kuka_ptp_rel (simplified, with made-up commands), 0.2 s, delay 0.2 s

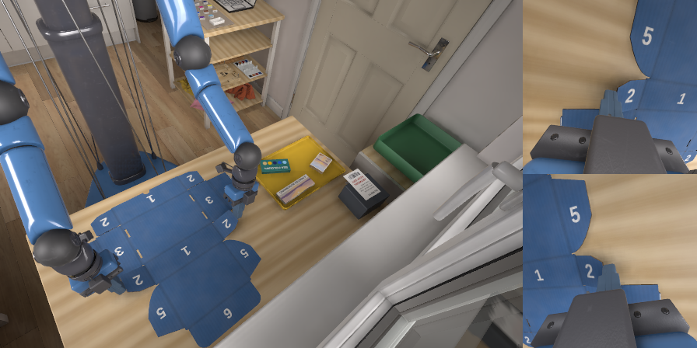R joints 4 30 41 15 -58 -12, 636 -209 33, 25 20 -95, 4 -98 -20, 0. L joints 0 30 42 13 -62 -1, 621 168 32, 18 -19 -96, 4 -98 20, 0. Torso joints 777. Base. Camera 953 -127 834, -41 45 -79, 60 79 14

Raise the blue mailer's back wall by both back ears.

R: PTP_REL {A1 -1.03, A2 -2.00, A3 5.46, A4 -0.06, A5 -3.17, A6 2.06}
R: GRIP(0.1)
L: PTP_REL {A1 -1.22, A2 -1.60, A3 4.83, A4 -0.59, A5 -2.76, A6 2.16}
L: GRIP(0.5)
